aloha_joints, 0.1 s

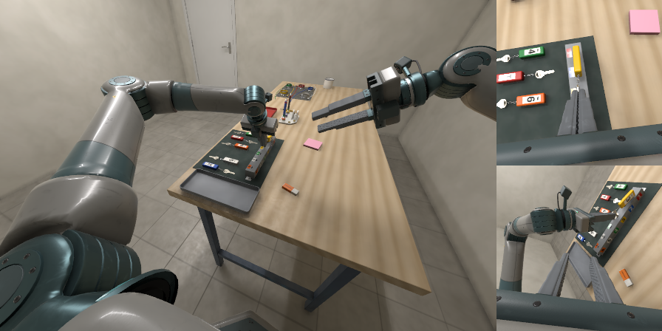R joints 97 28 -77 90 -48 58 29, 601 85 264, -14 85 -52, 42 -42 -80, 40. L joints 105 50 -103 108 71 -72 68, 709 295 69, 50 5 -87, 11 -99 0, 1. Torso joints 536. Camera 130 43 468, 66 38 -64, 50 -87 0
[1.831, 0.864, -1.804, 1.880, 1.233, -1.264, 1.195, 0.01, 1.691, 0.482, -1.343, 1.570, -0.841, 1.012, 0.505, 0.32, 0.536]

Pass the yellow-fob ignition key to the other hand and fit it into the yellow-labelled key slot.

[1.819, 0.865, -1.807, 1.883, 1.220, -1.256, 1.202, 0.00, 1.691, 0.482, -1.343, 1.570, -0.840, 1.012, 0.505, 0.32, 0.536]
